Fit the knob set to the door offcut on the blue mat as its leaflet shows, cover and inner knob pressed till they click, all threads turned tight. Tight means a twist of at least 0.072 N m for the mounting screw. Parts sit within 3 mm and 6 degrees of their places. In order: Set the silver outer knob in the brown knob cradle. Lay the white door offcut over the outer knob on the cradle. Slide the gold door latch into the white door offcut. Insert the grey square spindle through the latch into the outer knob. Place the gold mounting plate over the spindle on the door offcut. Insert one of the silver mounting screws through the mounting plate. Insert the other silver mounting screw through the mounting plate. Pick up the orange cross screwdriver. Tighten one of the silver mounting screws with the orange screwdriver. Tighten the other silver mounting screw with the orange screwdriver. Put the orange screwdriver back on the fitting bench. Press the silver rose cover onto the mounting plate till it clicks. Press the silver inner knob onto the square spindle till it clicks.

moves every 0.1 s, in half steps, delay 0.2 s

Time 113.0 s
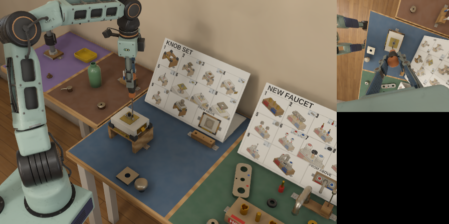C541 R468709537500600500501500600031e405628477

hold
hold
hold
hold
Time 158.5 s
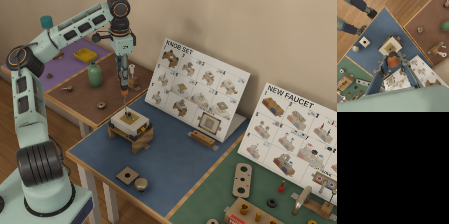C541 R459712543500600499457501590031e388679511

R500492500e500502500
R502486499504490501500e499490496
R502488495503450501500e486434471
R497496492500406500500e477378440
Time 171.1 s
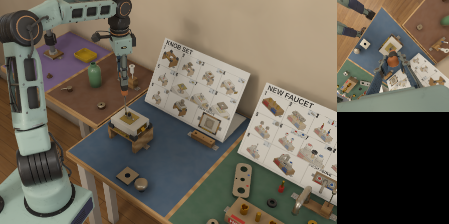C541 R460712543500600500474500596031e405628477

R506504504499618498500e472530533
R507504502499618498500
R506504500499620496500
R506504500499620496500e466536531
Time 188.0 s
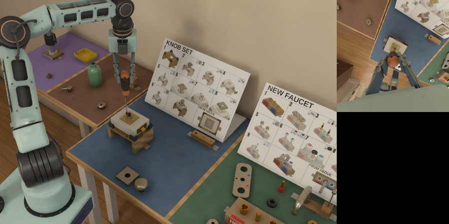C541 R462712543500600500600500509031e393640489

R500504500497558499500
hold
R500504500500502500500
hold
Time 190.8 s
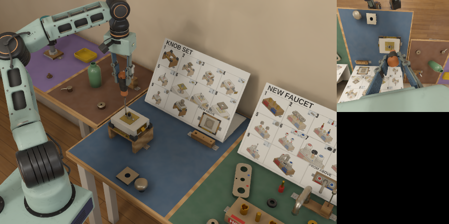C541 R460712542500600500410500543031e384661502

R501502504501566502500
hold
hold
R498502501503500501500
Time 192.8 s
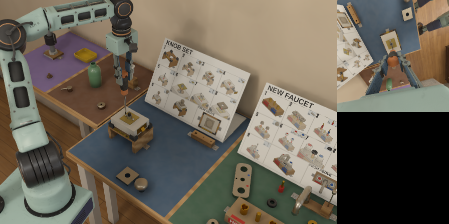C541 R461710541499600500443499418031e389644492

R503498503503384501500
R503500503503384501500
R502500506503384501500
R502498506503386501500
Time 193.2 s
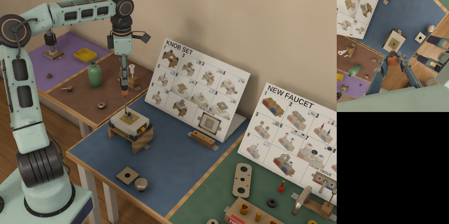C541 R462710542499600500528500404031e395637486

R499498504503382501500
R499498504503384501500
R498498505503382501500e516488486
R496498506503384501500e501498497
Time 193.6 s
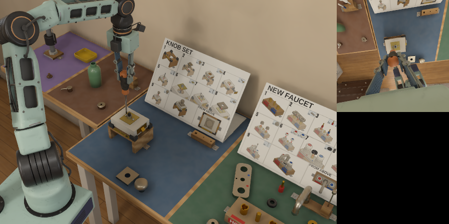C541 R462710543499600500587500451031e402631480

R494500502503384501500e496502501
R496500499503386501500e500500500
R496500501501384502500e500500500
R497500503501382502500e498500501
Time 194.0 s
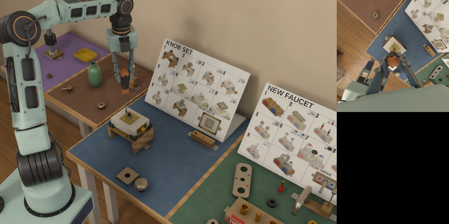C541 R461710544500600500589500546031e404629479

R495500498503384501500e496500499
R494500496503384501500
R496498495503384501500e517486481
R497498499500392500500
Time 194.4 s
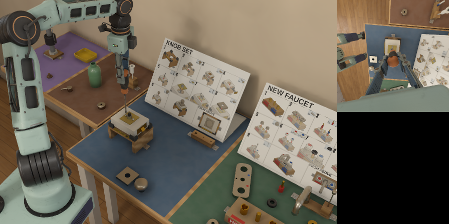C541 R460710544499600500520500598031e403629478

R497500499500432500500
R498500501500478500500
hold
R500500500500500500500
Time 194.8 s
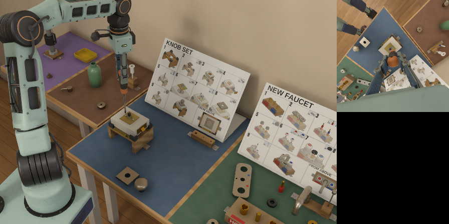C541 R460710543500600500458500591031e407627475

hold
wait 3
R501502497
R501510497
R500516500500508500500
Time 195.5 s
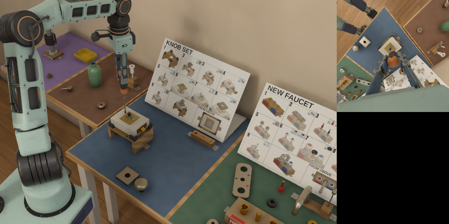C541 R460710543500600500458500591031e407627475

R503512501500548500500
R501508504499594498500
R504508505497616499500
R506508504497618499500e470528534
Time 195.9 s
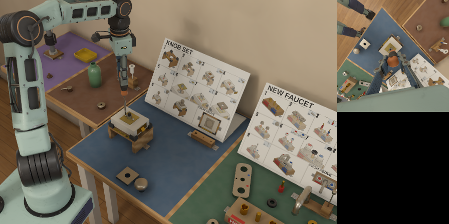C541 R460712543499600500472499596031e406627476

R507508502497620499500e467530533
R505508502497618497500e466530531
R504508501497618497500e466532531
R504508499497614497500
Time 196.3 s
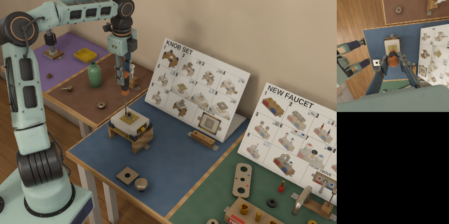C541 R461712544498600501557501582031e401632482

R499500503500480500500
hold
R500500500
hold
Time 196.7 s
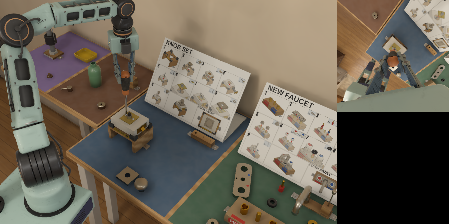C541 R461712544499600500587501549031e398635485

hold
R503502501498542501500
R504504499498578501500
R504504499498558501500e483518517
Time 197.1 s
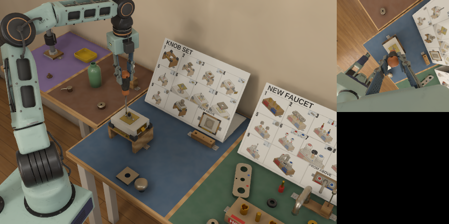C541 R461712544499600500581501558031e398634484

R499504498499522498500
hold
hold
R504504499498546501500
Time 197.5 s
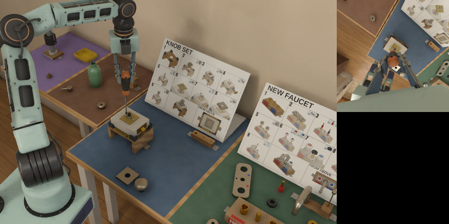C541 R462712544498600501597502524031e396637487

R508504497496586501500
R501504497497564499500
hold
hold
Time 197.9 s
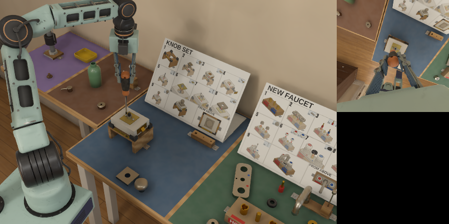C541 R462712543498600501600502500031e395640489

hold
R503504497498550501500
R502504495496598499500e483538529
R503504497494614500500
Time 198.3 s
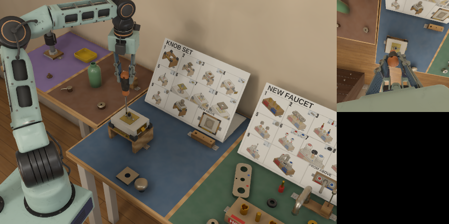C541 R462712543498600501598502482031e394640490

R500504494496614499500
R499502496495614498500
R497500497495614498500e480542526
R495500498495614498500
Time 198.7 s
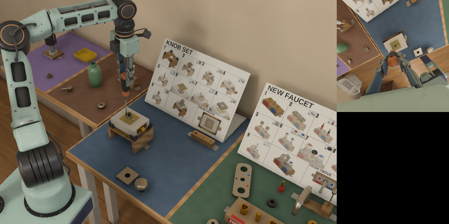C541 R463712542497600501556502417031e390648495

R497500497496614499500
R499500496496616501500
R497502497496616501500e495520510
R491500499496616499500e494506502
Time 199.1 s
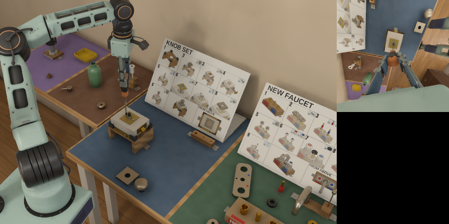C541 R462712541499600501473500404031e386656500

R490498501496614499500e496504501
R492500503496614501500e502496499
R497500503497616503500e505500502
R498500505497614503500e506496500
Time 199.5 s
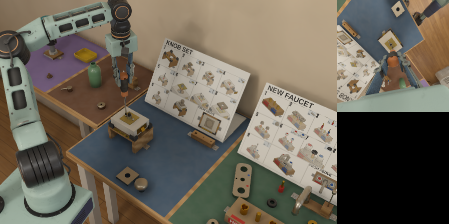C541 R460713541500600501409500459031e384660502

R500500500500500500500e500500500
hold
hold
hold
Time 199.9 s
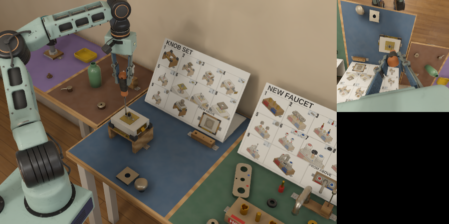C541 R460713542500600500400500509031e384660502

hold
R498500501500506500500
R498500501500542500500
R497502503500572500500e500500500
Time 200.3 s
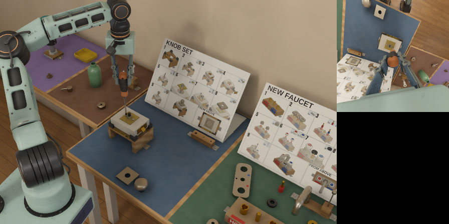C541 R460713542500600500400500501031e384660502

R499504504498554501500
R501502502501522502500
hold
hold
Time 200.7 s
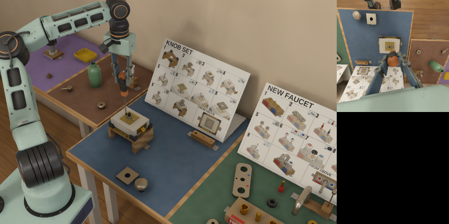C541 R460713542501600500407501536031e384660502

R501502502501492502500
R501502502501484502500
R499504498503486501500
hold
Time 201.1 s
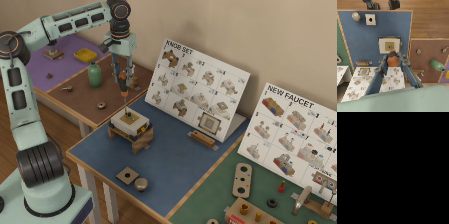C541 R460713542500600500406500535031e385660502

hold
hold
R502482489498490501500
R502464470496478499500
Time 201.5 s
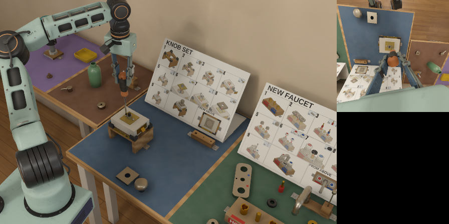C541 R460713542500600500404500529031e384659501

R509476429493454498500
R514506395490432497500
R514518378488424496500
R515520374487420494500
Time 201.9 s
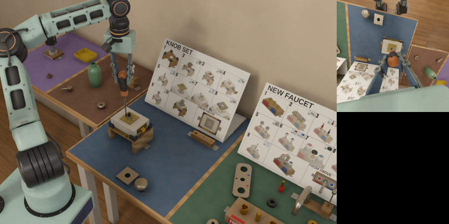C541 R461708534501600497401501511031e384655498

R522520382485418495500
R533522389485418495500
R546526401485416495500e508448446
R560528413487416494500e521448452
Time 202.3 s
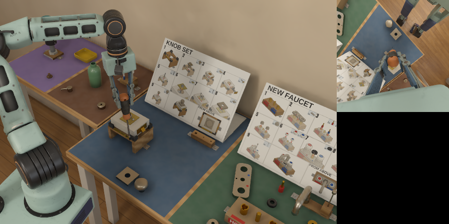C541 R466713508508599492412504453031e377645486

R578530432491418486500e520464467
R589534447498420477500e520472474
R600534460503420473500e544458461
R610534474505424473500e579438442
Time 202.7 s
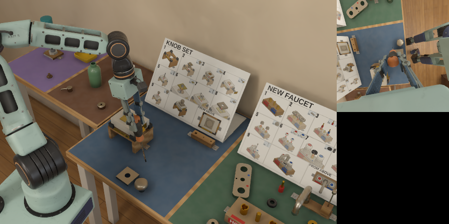C541 R479719489520598492456502410031e381635476

R608532487504432475500e603440442
R600530494505440477500e613450443
R586522497504450482500e611460435
R565514498504464486500e589472434
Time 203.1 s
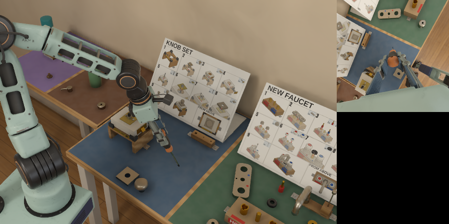C541 R502727483537592511512507401031e398623466

R552508503502472489500e567486451
R547506502502474489500e558494471
R547508500502474489500e552500490
R547512500502472489500e552508509
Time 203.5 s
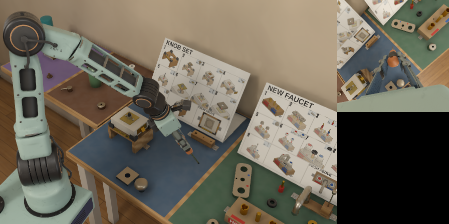C541 R516731483540588524542505409031e419617454

R552522498504468488500e563520535
R561530499504464488500e577530545
R554542498504470488500e579536542
R531556498
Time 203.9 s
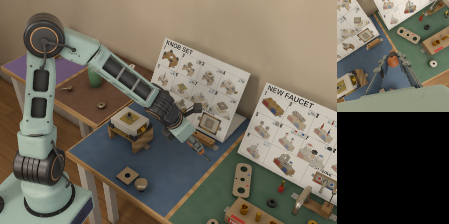C541 R527735483541585534561502421031e431619457

R505558496
R484552491
R473544484
R469542477
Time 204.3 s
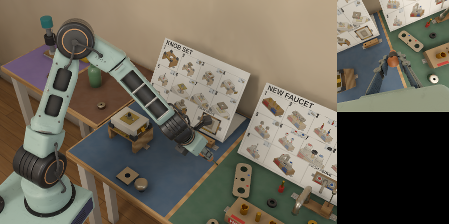C541 R534747482540582541572500430031e445627465

R470548475
R472548474
R474548475
R477550476
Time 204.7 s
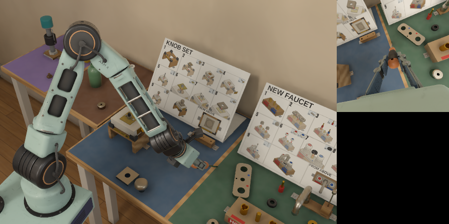C541 R528756478541581541571500430031e449629467

R480552480
R483552483
R484554484
R487556488
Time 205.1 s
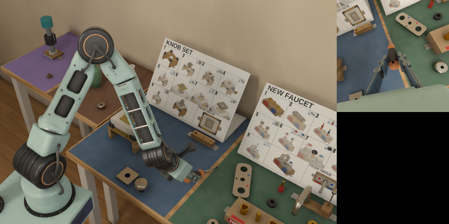C541 R523766472541581541571500430032e456636472

R491544493
R496522495
hold
hold
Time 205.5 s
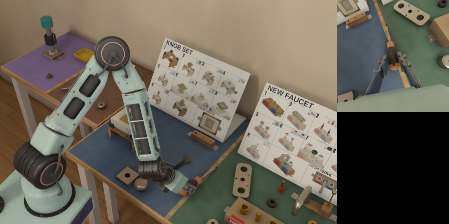C541 R521777470541581542572500430032e464645477

hold
R500504500
R500508500
R500510500
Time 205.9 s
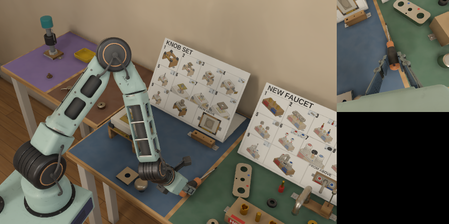C541 R520778470540582541572500430031e464646477

R500512500
R500512500
R499500503498500501500
R498500501
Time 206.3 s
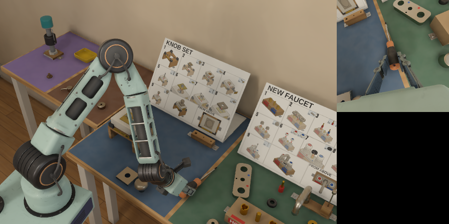C541 R520779469541581542572500430031e466647478

R500500500499500503500
hold
hold
hold
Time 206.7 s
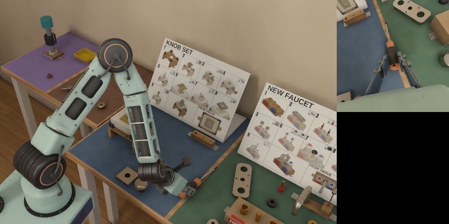C541 R520779469540582541571500430031e465647478

R500500500498500501517
hold
hold
hold
hold
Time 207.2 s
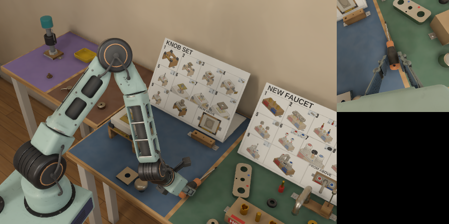C541 R520779469540582541571500430039e465647478

hold
R500474500
R495448504500498500500
R475450509498480501500
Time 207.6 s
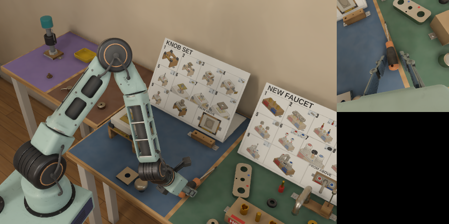C541 R520779469540582541571500430048e465646478

R457468515498460501500
R445480524498448501500
R437488525498442501500
R433492526498438501500
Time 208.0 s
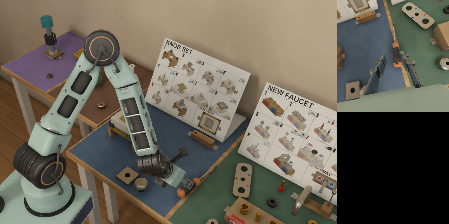C541 R515769471534583545581499442048e458637472

R432494524498438501536
R432494524498438501500e491498505
R432496524498440501500e489500512
R432500524496440501500
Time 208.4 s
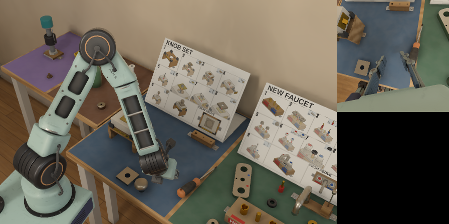C541 R501767476511584553598498483048e456634470

R434502523496438501500
R434504523498440501500
R431506522498440501500
R439506520498440501500
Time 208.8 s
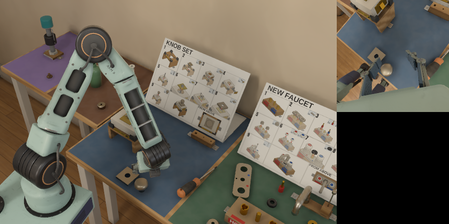C541 R486767481487586550596498528084e453634472

R447510517496442501500e484514531
R454520514496454501500e491518533
R460526514498470501500e503512514
R477518508500486500500
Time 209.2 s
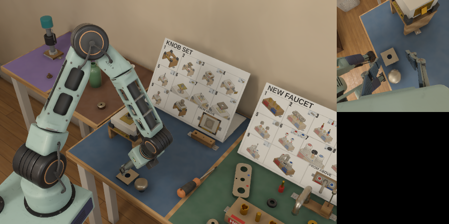C541 R472768486466587537573499568084e449635477

hold
R500500500
hold
R501502497
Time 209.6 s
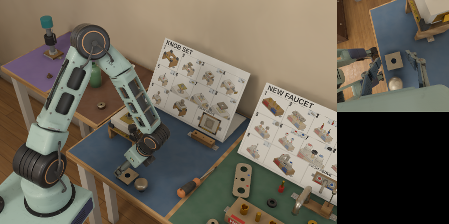C541 R467772488461587531563500578084e449637479

R502514495e520500484
R503526490e538500470
R504532492e548502462
R501532497e549504464
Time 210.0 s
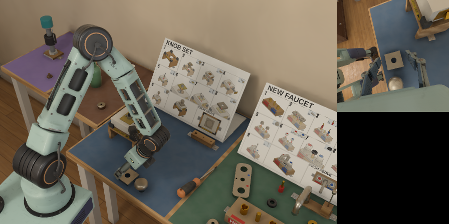C541 R467774487461587531563500578084e451637478

R502524499e535504473
R502514499499500498500e518502485
R500506500e506500494
Re501500497
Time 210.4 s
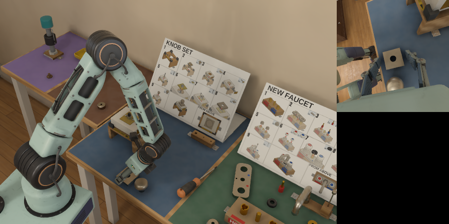C541 R468780486461587531563500578084e461638471

hold
R500500500500500500460
R500500500500500500460
R500500500500500500460
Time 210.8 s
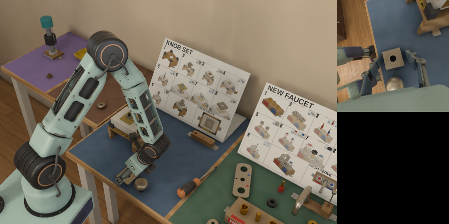C541 R468781486462587531563500578084e462638470

R500500500500500500460
R500500500500500500490
R500500500500500500490
R500500500500500500490
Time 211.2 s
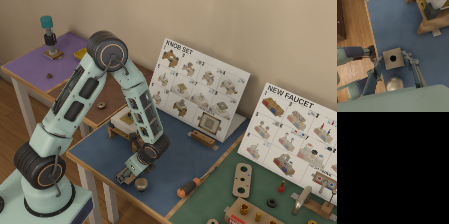C541 R468781486462587531563500578061e462638470

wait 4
R500458500
R500414500
R498398505
R497406516499502503500
